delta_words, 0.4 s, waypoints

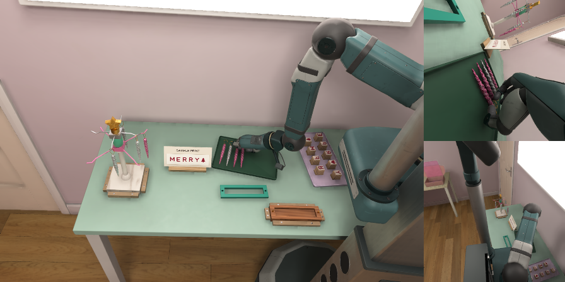R 175 859 788, -12 87 48, -97 -20 14, 6, tips 18 31 107, 18 62 108, 7 43 74. Base. Camera 872, 4 72 69, 100 -6 0

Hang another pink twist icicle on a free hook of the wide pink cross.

R down 6 close 1t500500500i500499500m500500499 B500500500
